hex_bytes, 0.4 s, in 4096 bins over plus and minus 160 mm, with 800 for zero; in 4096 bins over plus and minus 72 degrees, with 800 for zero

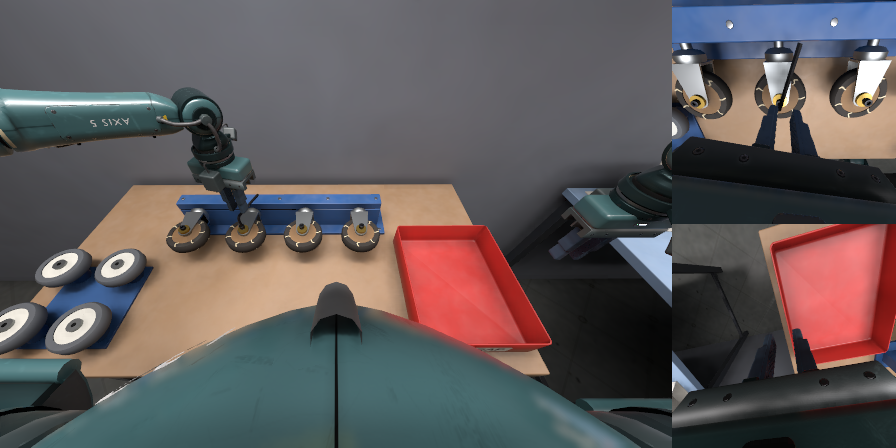R 420 343 223, 0 100 1, -100 0 -1, 24. L -228 371 367, -1 100 -4, 97 0 -24, 18. Base. Head 0 50. Camera 549, 0 76 64, 100 0 0

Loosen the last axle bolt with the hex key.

800800800800800800C8F7D57E47FC7FF7F9807CCC800800800800800
